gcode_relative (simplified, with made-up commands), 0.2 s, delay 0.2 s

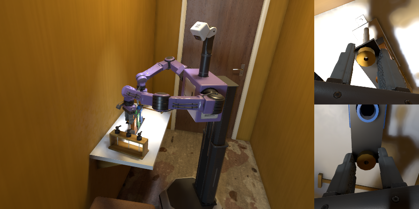R 403 -338 145, 0 0 -100, 99 -17 0, 37. L 512 -68 145, 0 0 -100, 47 -88 0, 37. Base. Camera 581 1222 879, -18 -89 -43, -98 17 5

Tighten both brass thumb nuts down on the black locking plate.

T1 G91 G1 X-0.4 Y1.2 Z0.1 A0.0 B-0.1 C25.5 S37.6
T2 G91 G1 X0.4 Y0.2 Z0.2 A0.0 B-0.1 C25.7 S36.6
